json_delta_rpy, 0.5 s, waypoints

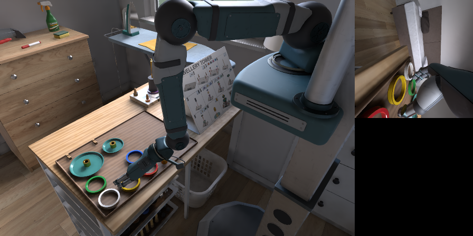R 353 421 873, 64 12 -76, -10 99 7, 77, tips 15 1 124, 24 93 125, 6 92 125. Base. Camera -139 668 1534, 56 -56 -61, -71 -71 0

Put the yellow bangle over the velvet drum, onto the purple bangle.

{"arm": {"position": {"x": -0.2, "y": -0.4, "z": -28.7}, "rotation": {"roll": 0.0, "pitch": 0.0, "yaw": 0.1}, "grip": 0.79, "thumb": {"thumb_x": 0.0, "thumb_y": 0.7, "thumb_z": 0.0}, "index": {"index_x": -0.1, "index_y": -1.0, "index_z": 0.0}, "middle": {"middle_x": 0.0, "middle_y": -0.3, "middle_z": 1.0}}}
